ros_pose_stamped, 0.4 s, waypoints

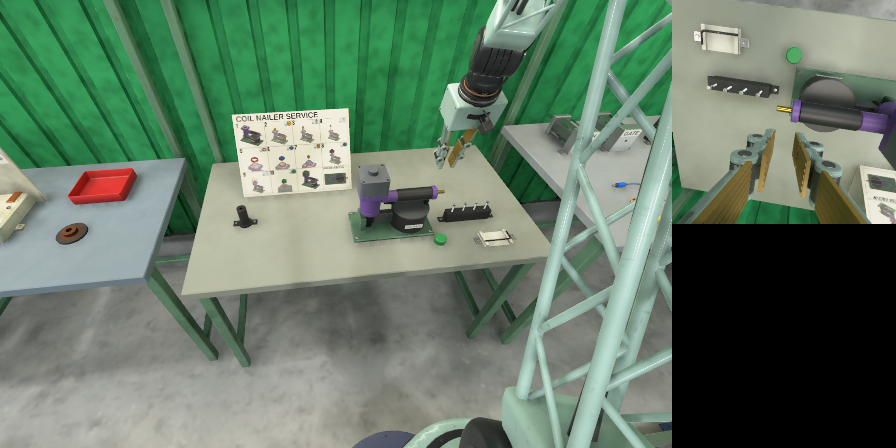R 777 -227 268, 27 -6 -96, 2 100 -6, 26. Camera 59 199 815, 67 -9 -73, -13 -99 0
pose: {position: {x: 0.7775, y: -0.2268, z: 0.2680}, orientation: {x: 0.004, y: 0.990, z: -0.029, w: 0.136}}
gripper: {position: 0.0264}

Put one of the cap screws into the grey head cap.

pose: {position: {x: 0.7774, y: -0.3078, z: 0.1229}, orientation: {x: 0.006, y: 1.000, z: 0.000, w: -0.003}}
